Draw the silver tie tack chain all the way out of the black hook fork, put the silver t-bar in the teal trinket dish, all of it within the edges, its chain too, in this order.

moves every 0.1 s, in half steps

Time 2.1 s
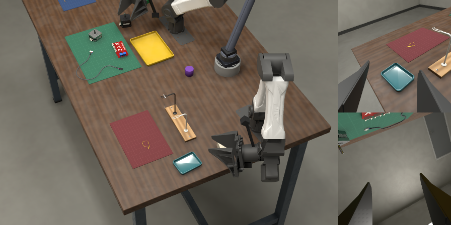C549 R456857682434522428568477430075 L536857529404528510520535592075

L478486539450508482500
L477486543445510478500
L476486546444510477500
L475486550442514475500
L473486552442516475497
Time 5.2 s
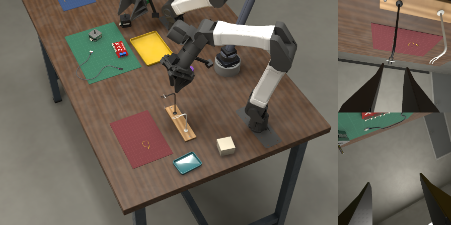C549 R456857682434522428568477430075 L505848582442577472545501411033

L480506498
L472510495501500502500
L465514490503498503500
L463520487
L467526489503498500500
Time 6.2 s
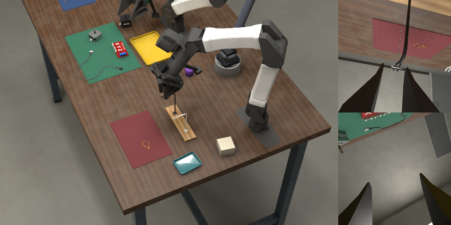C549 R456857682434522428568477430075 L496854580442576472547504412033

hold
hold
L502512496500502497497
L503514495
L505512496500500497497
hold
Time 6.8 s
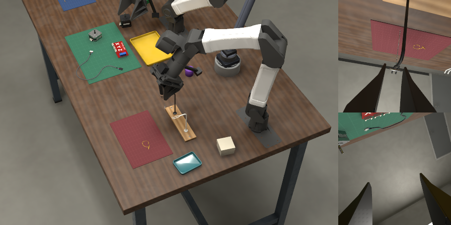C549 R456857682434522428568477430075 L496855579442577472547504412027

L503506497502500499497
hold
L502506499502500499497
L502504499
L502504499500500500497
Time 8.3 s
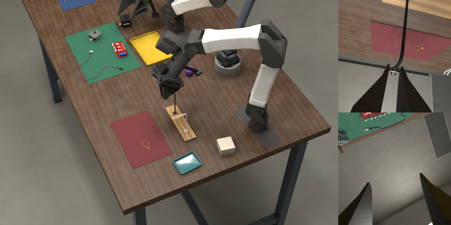C549 R456857682434522428568477430075 L496856579443577472547504412017

hold
L502496499500500500508
L502488499
L502472499
L500454500
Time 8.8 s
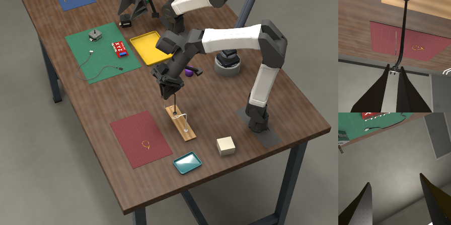C549 R456857682434522428568477430075 L497855579443578472547503412017

L499432498
L499420496
L502410496
L507408486501498502500
L521426456500492500500
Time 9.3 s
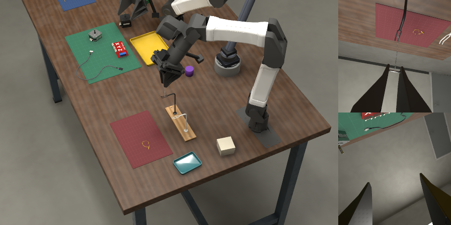C549 R456857682434522428568477430075 L497838578442577472547504412017

L536456422500488497500
L549490401500484497500
L554508394502484499500
L557528394502484499500
L552540398502484499500
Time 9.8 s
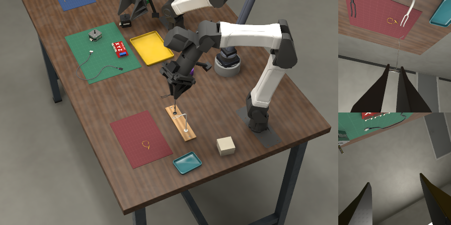C549 R456857682434522428568477430075 L506835557448578466558503419017

L548552405500484500500
L542562410500486500500
L540570417500488500500
L536572428500488500500
L529568444500490500500
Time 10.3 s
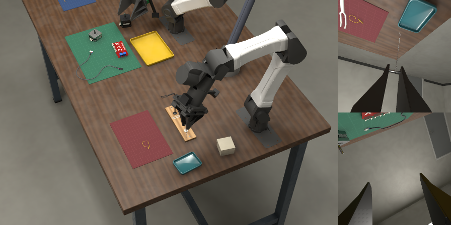C549 R456857682434522428568477430075 L516849536453578460568503426017

L519564458500494500500
L512558471500496500500
L509552479
L507544489
L503536495
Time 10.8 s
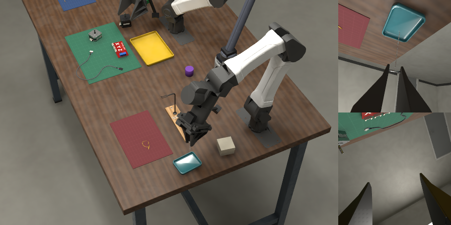C549 R456857682434522428568477430075 L519861529454578457570503429017

hold
hold
hold
hold
hold
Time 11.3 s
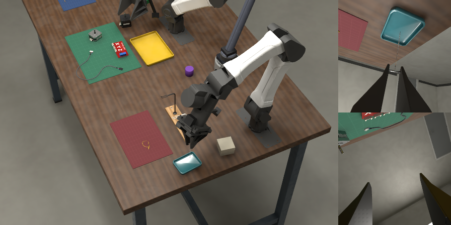C549 R456857682434522428568477430075 L519863529454578457571503429017

hold
hold
hold
hold
hold
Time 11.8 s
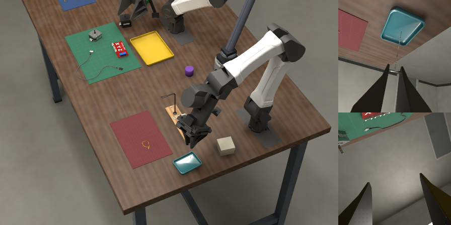C549 R456857682434522428568477430075 L519863529454578457571503429017

hold
hold
hold
hold
hold
L503512497
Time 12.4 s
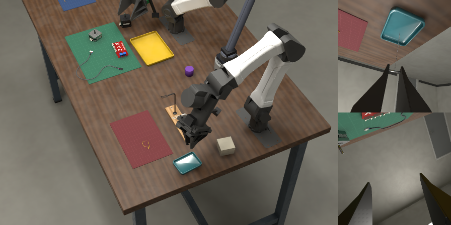C549 R456857682434522428568477430075 L519863529454578457571503429017

L503516497
L503524497
L502532499
L500542497
L498550494
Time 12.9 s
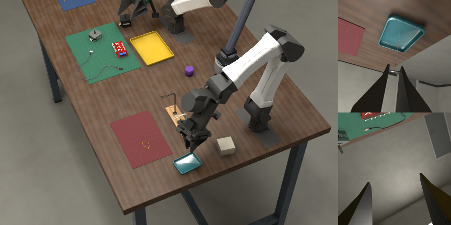C549 R456857682434522428568477430075 L519868529454578458570503429017

L492556491
L488558489
L485556489
L485552489
L485546489503502497500
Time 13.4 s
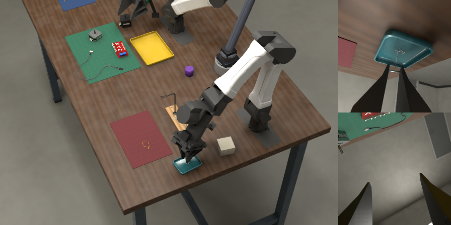C549 R456857682434522428568477430075 L515879526454578457570503429017

L489538491
L494530492
L495518494
L497512497
hold
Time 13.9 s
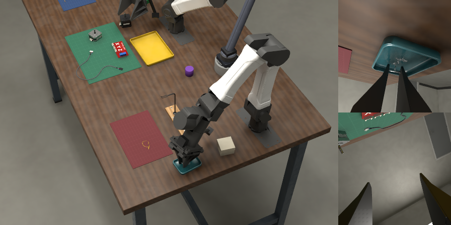C549 R456857682434522428568477430075 L513883525454579458570503429017

hold
L502510499500500497510
L502510499500500497508
hold
hold
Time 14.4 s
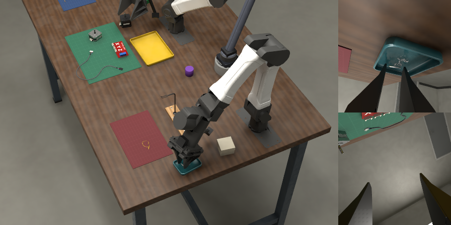C549 R456857682434522428568477430075 L513883525454578458570503429025

L504508502
L504496502
L506480500
L505454503
L504424505498502501506
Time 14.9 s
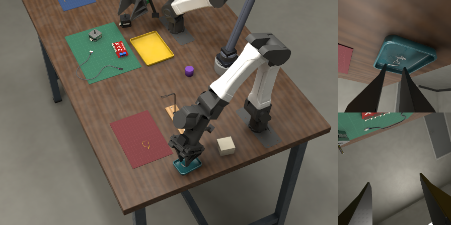C549 R456857682434522428568477430075 L514880526457580459570502429025

L505400506
L510394512498500504511
L517404517
L517420520498500501510
L514440517
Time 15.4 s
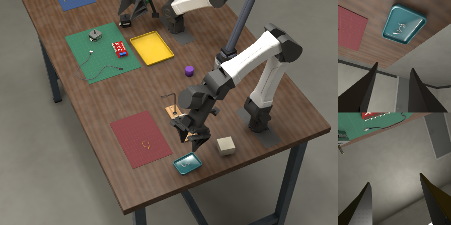C549 R456857682434522428568477430075 L518860529456580459570502429050

L509456511
L505470506
L500480503
hold
L497488500
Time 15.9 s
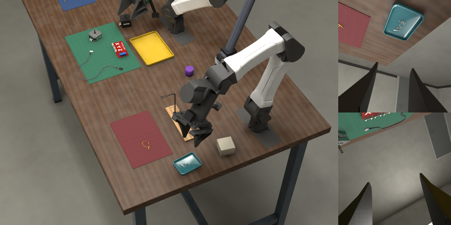C549 R456857682434522428568477430075 L519857530456580459570502428050

hold
hold
hold
hold
hold
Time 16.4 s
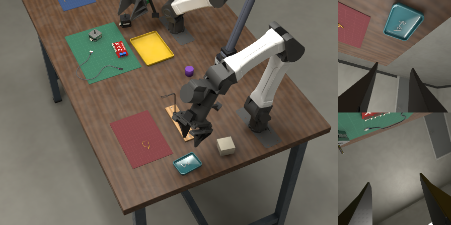C549 R456857682434522428568477430075 L519857530456580459570502428050

hold
hold
hold
hold
hold
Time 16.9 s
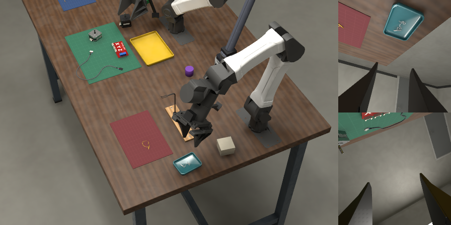C549 R456857682434522428568477430075 L519857530456580459570502428050

hold
hold
hold
hold
hold
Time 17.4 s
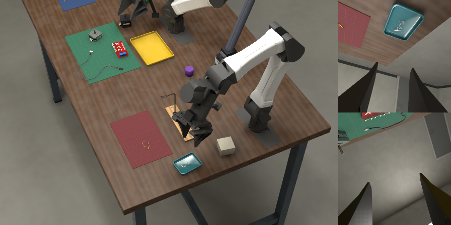C549 R456857682434522428568477430075 L519857530456580459570502428050

hold
hold
hold
hold
hold
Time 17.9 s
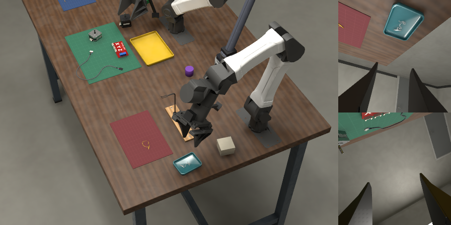C549 R456857682434522428568477430075 L519857530456580459570502428050

hold
hold
hold
hold
hold
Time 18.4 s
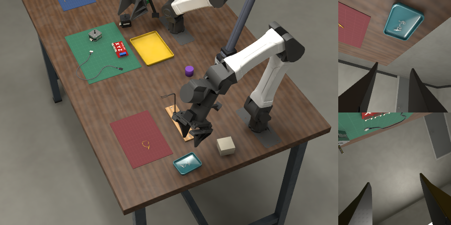C549 R456857682434522428568477430075 L519857530456580459570502428050

done
